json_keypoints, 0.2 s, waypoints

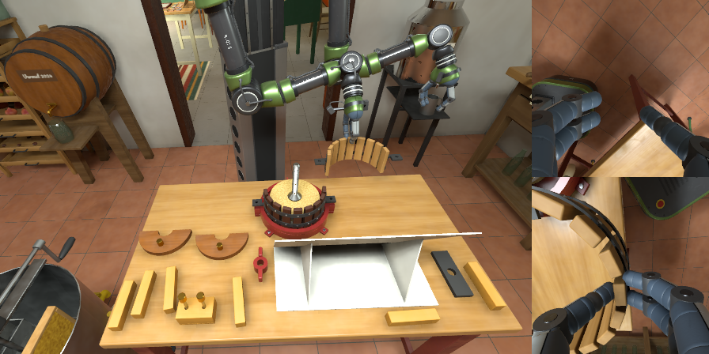R 344 119 183, 13 3 -99, -86 50 -10, 6, tips 0 -12 144, 12 11 146, -12 11 146. L 381 499 213, 0 0 -100, 100 8 0, 40, tips 0 29 146, 12 -27 147, -12 -28 147. Base. Camera 858 -521 730, -64 36 -68, 52 85 -3
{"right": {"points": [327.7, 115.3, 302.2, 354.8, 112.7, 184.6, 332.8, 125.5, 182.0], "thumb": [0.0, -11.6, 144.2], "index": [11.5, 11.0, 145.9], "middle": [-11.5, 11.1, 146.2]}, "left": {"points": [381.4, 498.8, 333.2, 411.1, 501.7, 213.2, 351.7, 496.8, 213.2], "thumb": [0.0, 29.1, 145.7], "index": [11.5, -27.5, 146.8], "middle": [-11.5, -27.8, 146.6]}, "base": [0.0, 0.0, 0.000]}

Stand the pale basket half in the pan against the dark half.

{"right": {"points": [296.1, 48.2, 316.7, 320.9, 45.9, 198.9, 303.7, 55.9, 196.8], "thumb": [0.0, 12.8, 130.4], "index": [11.5, -8.8, 136.6], "middle": [-11.5, -9.9, 135.8]}, "left": {"points": [381.4, 498.8, 333.1, 411.3, 501.8, 213.1, 351.5, 496.9, 213.1], "thumb": [0.0, 29.3, 145.7], "index": [11.5, -27.8, 146.9], "middle": [-11.5, -27.7, 146.7]}, "base": [0.1, 0.1, 0.000]}
